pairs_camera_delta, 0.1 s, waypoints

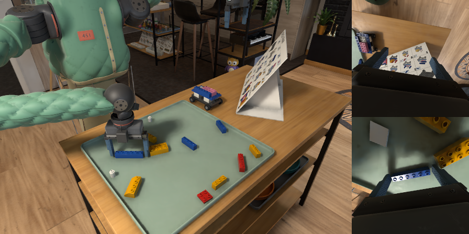R -158 119 795, 3 83 56, 100 0 -5, 108. L 291 -456 1139, 3 83 55, 82 -34 47, 110. Base. Camera 558, -3 -83 -55

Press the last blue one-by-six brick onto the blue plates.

R: position x=+0 y=+0 z=+0 rotation rx=-0.1 ry=+0.0 rz=-0.1 grip=-40 | L: position x=+0 y=+0 z=+0 rotation rx=+0.0 ry=+0.1 rz=-0.1 | base forward=+0 left=+0 turn_left=+0.0
